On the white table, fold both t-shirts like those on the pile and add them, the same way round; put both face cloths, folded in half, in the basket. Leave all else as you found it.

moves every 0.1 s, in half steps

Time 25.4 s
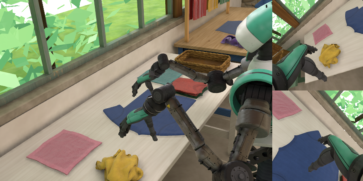C527 R499678597499600500410500544096t515488623i521606624m504606625r487607622l472604602e593670608 L493658481501600500590499456096t515512623i521394624m504394625r487393622l472396602e561663425

hold
R509498511e507498512
R522496525500502500500e518496533
R541492545500504500500e531500548
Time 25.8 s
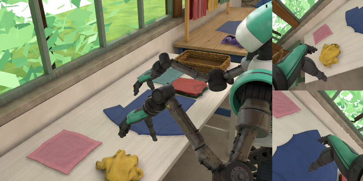C527 R502678600499600500411499545096t515488623i521606624m504606625r487607622l472604602e595670611 L492659480501600500590499456096t515512623i521394624m504394625r487393622l472396602e561663425

R557490558500506500500e543508549
R564490568500506500500
R566490570500506500500
R564490570500506498500
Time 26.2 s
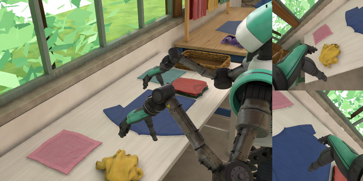C527 R513676612499600500412499548096t515488623i521606624m504606625r487607622l472604602e605672621 L493658481501600500590499456096t515512623i521394624m504394625r487393622l472396602e561663425

R564488570500508498500
R564488570500508498500
R566490568500506498500
R566490570500506500500
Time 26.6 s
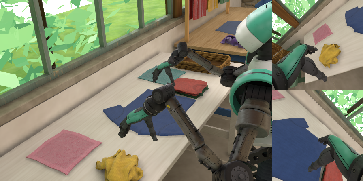C527 R528674627499600500415499553096t515488623i521606624m504606625r487607622l472604602e617673628 L492658481501600500590499456096t515512623i521394624m504394625r487393622l472396602e561663425

R566488570500506500500
R566488570500506498500
R564488570500506498500
R564490570500508500500
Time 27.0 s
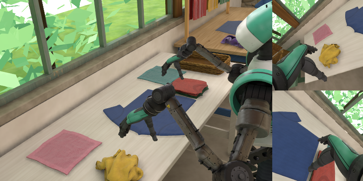C527 R541671642499600500417499556096t515488623i521606624m504606625r487607622l472604602e629673633 L493658481501600500590499456096t515512623i521394624m504394625r487393622l472396602e561663425

R564490568500508500500
R566490570500508498500
R566488570500506498500
R566488570500506500500
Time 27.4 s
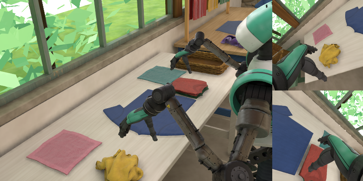C527 R555669656499600500420500560096t515488623i521606624m504606625r487607622l472604602e642672636 L493658481501600500590499456096t515512623i521394624m504394625r487393622l472396602e561663425

R564488568500506500500
R564490570500506498500
R564490570500506498500
R566490570500508500500
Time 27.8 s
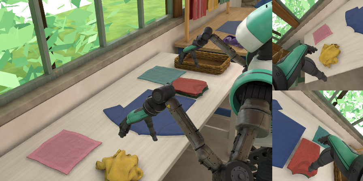C527 R568667670499600500423500564096t515488623i521606624m504606625r487607622l472604602e652670637 L493658481501600500590499456096t515512623i521394624m504394625r487393622l472396602e561663425

R566488570500508500500
R566488568500506498500
R564488568502506498500
R564490568502506498500
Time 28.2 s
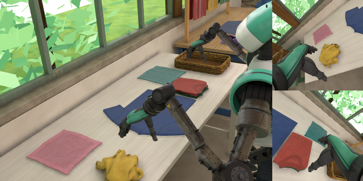C527 R582665684499600500426500567096t515488623i521606624m504606625r487607622l472604602e658669637 L493658481501600500590499456096t515512623i521394624m504394625r487393622l472396602e561663425

R564490570500508500500
R566490570500508500500
R566488570500506500500
R556490560500506498500
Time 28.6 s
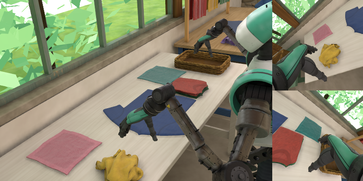C527 R595663698499600499429500571096t515488623i521606624m504606625r487607622l472604602e661667637 L493658481501600500590499456096t515512623i521394624m504394625r487393622l472396602e561663425

R541492545
R524496526
R509498511502502500500
hold
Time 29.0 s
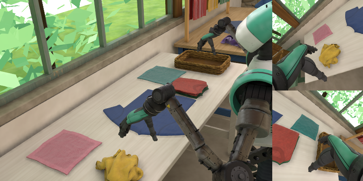C527 R600662703500600500431500572096t515488623i521606624m504606625r487607622l472604602e662665638 L493658481501600500590499456096t515512623i521394624m504394625r487393622l472396602e561663425

hold
hold
B500496497
B501485491
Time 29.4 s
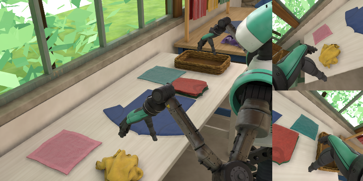C527 R601662703500600500431500573096t515488623i521606624m504606625r487607622l472604602e663665638 L492659482501600500590499456096t515512623i521394624m504394625r487393622l472396602e561663425

L502498502 B502470482
B502457474
B502451470
B502452471
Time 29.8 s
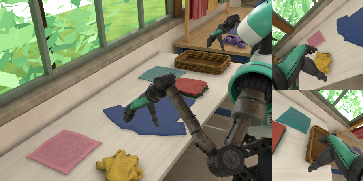C527 R621663722500600500437500577096t515488623i521606624m504606625r487607622l472604602e677665650 L497658509501600499586499449096t515512623i521394624m504394625r487393622l472396602e561663444

B502459475
B502471482
B501486491
hold
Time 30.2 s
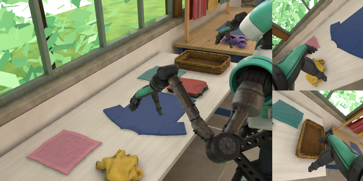C527 R634663732499600500440500580096t515488623i521606624m504606625r487607622l472604602e688665659 L501658524501600499584499446096t515512623i521394624m504394625r487393622l472396602e562663460

hold
hold
hold
hold
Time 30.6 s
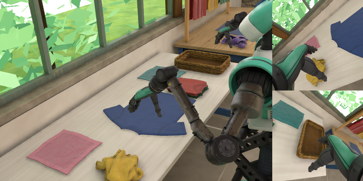C527 R633662731500600500440500580096t515488623i521606624m504606625r487607622l472604602e688665659 L501658523501600499584499446096t515512623i521394624m504394625r487393622l472396602e562663459

hold
hold
hold
hold
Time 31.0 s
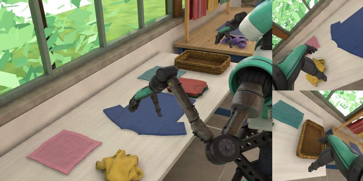C527 R633662731500600500440500580096t515488623i521606624m504606625r487607622l472604602e688665659 L501658523501600499584499446096t515512623i521394624m504394625r487393622l472396602e562663460

hold
R487500483500498500500t500501500i500499500m500499500r500499500l500499500 L507502508t500497501i500501500m500501500r500501500l500501500
R472500462t500502501i500498501m500497500r500497500l500498501 L517508517t500493502i500504501m500502500r500503500l500502501
R456502441500496500500t500506502i500496501m500496500 L527514524t500499500i500503501m500501500
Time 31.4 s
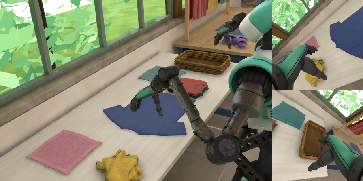C527 R630662726500600500439499580096t515490623i521604625m504604625r488604622l472603603e688666658 L503659525501600499584499446096t515508624i521397625m504395625r488395622l472397603e562663460

R446502429500494500500t500503501m500498500r500498500 L530516528t500494501i500506501m500504500r500504500l500502502
R441502422500494500500m500497500r500498500l500497502 L532518532t499500500i500502500m500502500r500502500l500499500
R441504422498494500500t500502500i500497500m500497500r500498500l501500500 L534520534t500497501i500501500m500501500r500504500l500503502
R445506424498494500500t500503500i500498500m500499500r500497500l500497501 L534522534t500492501i500503500m500501500
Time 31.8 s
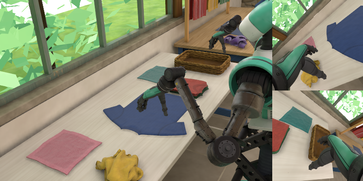C527 R618663711500600500436500577091t515494625i521599626m504601625r488602622l472601604e686670656 L510663532501600499584499446092t515506625i521400625m504397625r488399622l472399604e563665460

R444506426498494500500t500509502i500495501m500498500r500495500l500496502 L532522532t500497500i500503500m500505500r500504500l500504502
R446506429500494500500t500501500i500499500m500499500 L530522530
R446508431500494502500t500506501i500497501m500497500r500496500l500499500 L530524530t500501499i500502500m500505500r500504500l500503501
R448510431498494502500t500497499i500500499r500498500 L530526530i500501500m500501500
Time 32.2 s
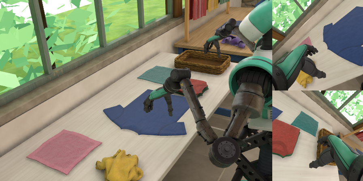C527 R607665696500600501433499574083t515499625i521596626m504599625r488597622l473595607e684672656 L516668538501600499584499446083t515502625i521404625m504403625r488404622l472404606e564667461

R450512431498494500500t500501499i500497499m500495500r500496500l500499500 L530526530t500492501i500505501m500502500r500504500l500503501
R452512433500494500500i500498499m500495500 L528524530t500497500i500503500m500504500
R452514435500494500500t500502499i500496500m500495500r500496500l499500500 L528526528t500495500m500502500r500504500l500503502
R452514437500494502500t500504500m500496500 L526526528t500502499i500499499m500502500r500502500
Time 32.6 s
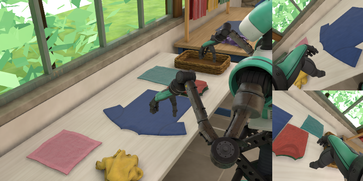C527 R596668682500600501430500571078t515500624i521593625m504593625r488592622l473591609e679673657 L522674544501600499584499446075t515497625i521408626m504406625r488408621l472406607e565668461

R454514437498492500500t500506501i500495501m500498500r500496500l499500500 L524526526t500498500i500504500m500505500r500504500l501503501
R456516437498492500500t500502500i500498500m500498500r500498500 L515518519t500498500i500504500
R459514443t500504500i500498500r500498500 Lt500499500i500501500m500501500
R474510462500498502500t500512500i500495500m500497500 Lt500493500i500503500m500501500
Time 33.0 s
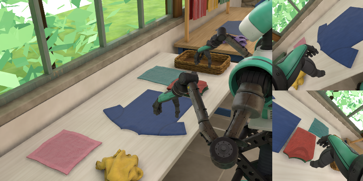C527 R588671670500600500427500569070t515505625i521589626m504591625r488590622l473589609e673674657 L524677547501600499584499446071t515496625i521410625m504409625r488411621l473409608e565668462

Rt500499500i500501500m500499500 Lt500500499i500501500m500502500
R500500498t500506500i500496500m500497500 Lt500498500i500502500m500502500
Rt500495500i500502500m500499500 Lt500502500i500499500
hold
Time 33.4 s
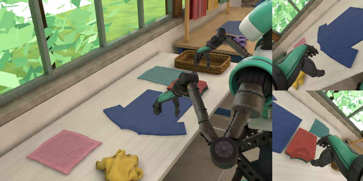C527 R587671670500600500427500568065t515508625i521587626m504588625r488589622l473589609e672675657 L525677547501600499584499446067t515494625i521412625m504411625r488411621l473409608e565668462

hold
R489504487500498500500t500501500i500500499r500498500l500501500 L504508506t500498500i500501500m500501500r500501500l500501501
R480510473500494500500t500508500i500496500m500498500r500496500l500499500 L507518514t500492500i500504500m500502500r500504500l500504501
R469518458500492500500t500502499i500497500m500496500 L508528525t500497500m500504500
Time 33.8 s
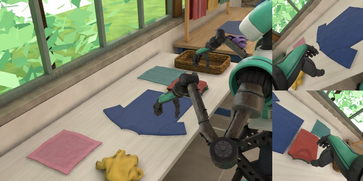C527 R584672666500600500425500566062t515510625i521586625m504587625r488587622l473588609e671675657 L525679549501600499584499446062t515490625i521414625m504412625r488413621l473412609e565669462

R463524450500492500500t500502499i500495500m500495500r500496500l500497500 L510534529t500494500i500504500m500503500r500505500l500504500
R461530445500492500500t500502500i500497500m500498500 L512536531502500500500t500499500i500501500r500502500
R463534448500492500500t500510500i500494500m500497500r500496500l500497500 L514538529t500497500i500504500m500505500r500504500l500503500
R465536450500490500500t499500500i500499500m500499500 L514538529t500496500i500503500m500502500
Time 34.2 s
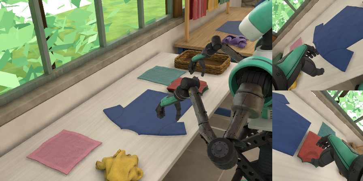C527 R576679656500600500422500562052t515515625i521581625m504583625r488583622l473584609e666678655 L528687555501600500584499445055t515487625i521417625m504417625r488418622l473416609e565671464

R467538454500490500500t500506500i500496500m500497500r500496500l500496500 L512536527t500499500i500501500m500502500r500502500l500502500
R469540456500490500500t500499500i500498500r500498500l500499500 L512536527t500501500i500501500m500501500r500503500l500503500
R473542458500492500500t500502500m500499500r500496500l500496500 L512536525t500494500i500504500m500503500r500505500l500505500
R474544460500492502500t500509499i500495500m500497500 L512536525502500500500t500499500i500502500m500502500r500502500l500502500
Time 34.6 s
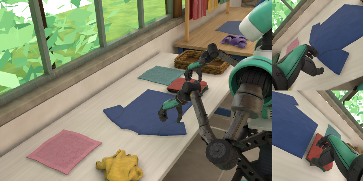C527 R570687647501600500418500557049t515516625i521579625m504581625r488579622l473581610e662681651 L531695560501600499584499445049t515484625i521420625m504419625r488422622l473420609e565674467

R478546463500492500500t500503500i500496500m500495500r500496500 L513536523t500496500i500505500m500505500r500504500l500504500
R480550467498494500500m500495500l500498500 L519536517t500498500i500505500m500505500
R480552469t500501500i500498500m500499500r500497500l500496500 L527534514t500496500i500505500m500505500r500504500l500504500
R482558473t500508499i500496500m500499500l500497500 L533534510i500502500m500501500
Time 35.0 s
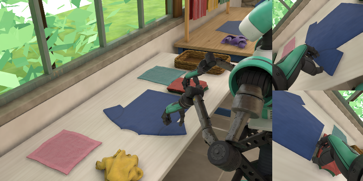C527 R566697640501600500416501554040t515521624i521574625m504577625r488575622l473577610e661684648 L535702564501600500584500445040t515481625i521426626m504425625r488426622l473424609e568678469

R486560475t500502500i500497500m500496500r500497500l500498500 L536532506t500492498i500504499m500502499r500502500l500502500
R489550481t500502500i500498500m500497500l500499500 L532526502t500498500i500502500m500502500
R493536488t500497501m500497500 L524518501t500497500i500502500m500501500
R496518494t500498500 Lt500494499i500504500m500502500
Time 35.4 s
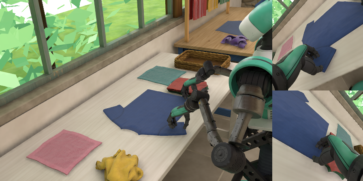C527 R563707637501600500416501554035t515523625i521572625m504573625r488573622l473575610e662687644 L541707564500600500584500445034t515477624i521428625m504426625r488427622l473425609e571679468

Rt500498500 L504502500t499500500i500501500m499500500
Ri500501500 Lt500503500i500499500m500501500
Lt500505501
Lm500501500
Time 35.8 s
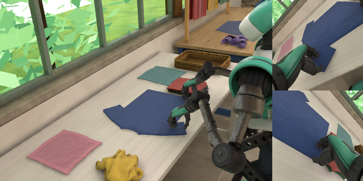C527 R563707636500600500416501554036t515521624i521573626m504573625r488572622l473575610e662687644 L541707564501600500584500445035t515478624i521428625m504427625r488427622l473425609e572679468

hold
R500506500 L500504500
R500516500 L500516500
R500518500 L500518500
L500512500
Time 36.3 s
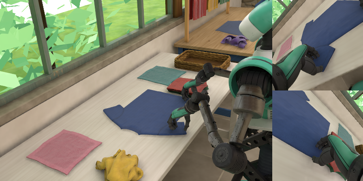C527 R563710636500600499416501554036t515521624i521573626m504573625r488572622l473575610e663687643 L541710564501600500584500445035t515479625i521428625m504428625r488427622l473425609e572679468

hold
R502500500
hold
R500502500 L500500500
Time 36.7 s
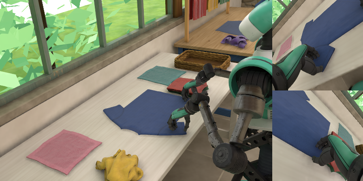C527 R564710636500600500416501554036t515521624i521573626m504573625r488572622l473575610e664687643 L541710564501600500584500445035t515479625i521428625m504428625r488427622l473425609e573679468

R498504500 L500504500
R500506500 L500506500
R500504500
hold
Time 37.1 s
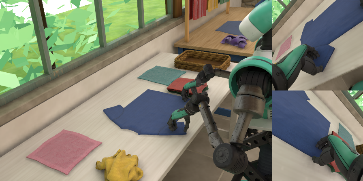C527 R563711637500600500416500554036t515521624i521572625m504572625r488572622l473575610e664687643 L541711564501600500584500445035t515479625i521428625m504428625r488427622l473425609e573680467

hold
R500504500 L500502500
R500506500i501500500m499500500 L500504500
L500504500
hold
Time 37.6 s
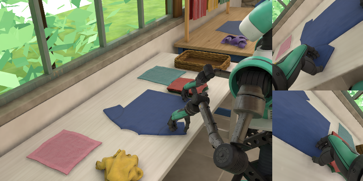C527 R563711637500600500416500554036t515521624i521572625m504572625r488572622l473575610e664688643 L541712564501600500584500445035t515479625i521428625m504428625r488427622l473425609e573680467

hold
hold
L500502500
L500504500
hold
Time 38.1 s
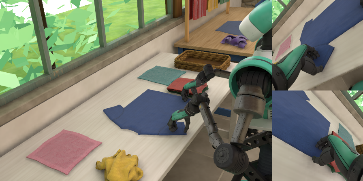C527 R563711637500600500416500554035t515521624i521572625m504572625r488572622l473575610e664688643 L541712564501600500584500445035t515479625i521428625m504428625r488427622l473425609e573680467

Rm500501501
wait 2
L498502500
Rm501501500 L498504500
hold
Ri500501501 L500502500
Rm500501501
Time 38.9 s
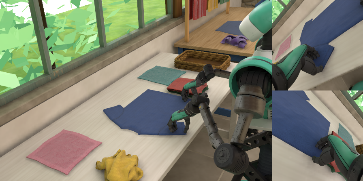C527 R563711637500600500416500554036t515521624i521572626m505572625r488572622l473575610e664688643 L541713564500600500584500445035t515479625i521428625m504428625r488427622l473425609e573680467

hold
Rt500502500i500499500m499498500r500498500l500498500 Lt500498500i500502500m500502500r500503500l500502500
R498506500t500505499i500496499m500499499r500493500l500493500 L498502502t500495499m500501500r500506500l500506500
R498506502t501510498i500493498m500497499l500493500 L496504504t501489498i500505499m500502500
R496506502t501516496i500490498m500496499 L494504504t501481495i500509498m500504499r500504500l500504500
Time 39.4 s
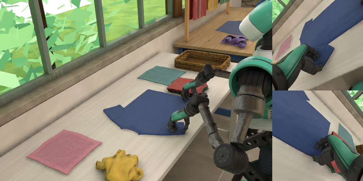C527 R563711637500600500416500554025t516528623i521567624m504570624r488566622l473569610e664688643 L540713565501600500584500445025t516471623i521432625m504430625r488432622l473430609e573680468

R496504504t502521494i500488497m500494499 L494502504t502476492i500513497m500506498l500502500
R496504504t502521493i499488497m500494499r500498500l500498500 L496502504t502479492i500512497m500507498r500503500l500503500
R496502504t502515494i499490497m500494499r500497500l500496500 L496500504i500509498m500506499r500503500l500503500
R496500504i500492498m500495499r500496500l500495500 L496500502t501492498i500507498m500505500r500504500l500504500
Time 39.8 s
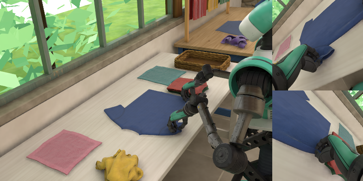C527 R562711637500600500416500554001t517545619i520559623m504562623r488563622l472565610e663688643 L539713565501600500584500445000t517454618i521440623m504438623r488436622l473434609e573680468

R496500504t501510496i500490497m500495499r500496500l500496500 L496500502t501491497i500509498m500504500r500504500l500504500
R496502504t501511496r500497500l500497500 L494500504t501490496i499510497m500504499r500504500l500504500
R496502504t501512496i499489497m500496500r500497500l500497500 L494500504t501489496i499511497m500504500r500504500l500504500
R494502504t501513495i499488497r500497500 L494500504t501488495i499512496m500503500
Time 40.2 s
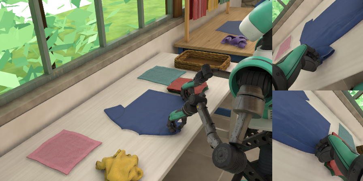C527 R561711638500600500416500554000t517545620i521559624m504559623r488559622l472561610e662687643 L539713566500600500584500445000t517453619i521440624m504442623r488441622l472439609e572681469

R494502504t501513494i499487496m500496499r499497500l500497500 L494500504t501487495i500513496m500503500r500503500l500503500
Rt501515493i500486495m500496499r500497500l500497500 Lt501487494i500514495m500503499
R496504504i500486495m500496499 L496502504t501486494i499515495m500504499r500502500l500502500
Rr500498500l500498500 Lr500502500l500502500
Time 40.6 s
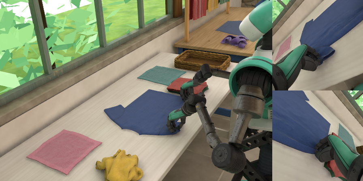C527 R560711639500600500416500554000t517545620i521558624m504557623r488556622l472558610e661687643 L538713566500600500584500445000t517452620i521440625m504444623r488444622l472442609e572681470

Rt501516493i499485495m500496499r500498500 Lt501485493i499516495
R500504500t501517492l500498500 L500502500m501504498r500502500l500502500
Rm500496499r500498500 Lt501484492i499517494m501504499
Rt502518491i499484494m501495498l500498500 Lr500502500l500502500
Lt501483492m500505499
Rt501519491r500499500 Lm500505498
Rt501519491m500495498 Li500517494
R500504500 L500500500t502482491i500518493r500501500l500501500
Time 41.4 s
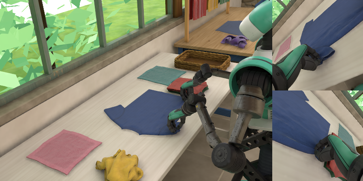C527 R560711639500600500416500554000t517544621i522557625m505556624r488552622l472555610e661687643 L538713567500600500584500445000t517453621i520440626m504445624r488447622l472445609e572681470

R498496500498500496500t501520491r500499500l500499500 L498484500498500496500
R496486502496500494500i498484494 L494462504496500494500
R494480504497500492500m500494498 L488448507494500494500
R494480504497500492500i498482493r500499500 L485446511494500494500
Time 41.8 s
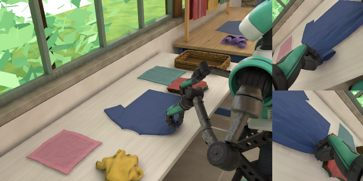C527 R559708639504600498416505554000t517545622i521557626m504555624r488552622l472554610e658687644 L536705567504600498584495445000t517453621i521440626m504445624r488448622l472446609e569681473

R494480504495500492500t502520490l500499500 L479450513495500492500
R492482505494500494500t502521490r500499500 L473452516495500492500
R490484507494500494500i498482493m500494498 L467456518495500492500
R487486509497500492500r500499500l501499500 L465460522495500492500
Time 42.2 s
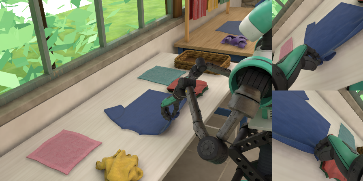C527 R558705640509599494416511554000t517545622i521558626m504554624r488551622l472553610e653686644 L531696571510599494583488446000t517453621i521440626m504445624r488448622l472446609e561682483

R487486509495500492500i498481492m501494497 L460466526495500492500
R485488509495500492500t502522489i499480492m501494497r500499500l500498500 L456468527494500494500
R483490509495500492500r500499500 L454472529496500494500
R483492511497500492500 L452478531496500494500
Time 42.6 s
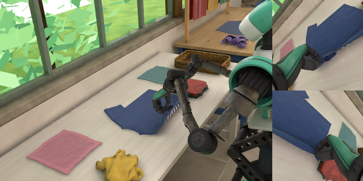C527 R555703642515598490417518553000t516545622i520557626m504554624r488549622l472551610e647684645 L522690577515598491582482446000t517453621i521440626m504445624r488448622l472446609e554679495

R483494509496500494500 L450484533496500494500
R483496511496500494500 L448490535494500494500
R483498511494500494500 L446494535495500492500
R483500511494500494500 L448500533497500492500
